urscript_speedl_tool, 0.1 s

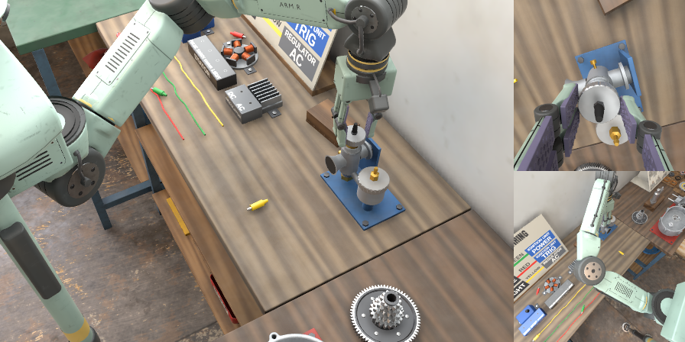R 159 706 685, -1 100 0, 99 1 17, 41. Base. Camera 1710, -2 77 64, 100 2 0

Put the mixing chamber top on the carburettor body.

speedl(in_tool([0.003, 0.004, 0.042, 0.00, 0.00, 0.00]), a=5)
rq_move(188)
set_base([0.000, 0.000, 0.00])
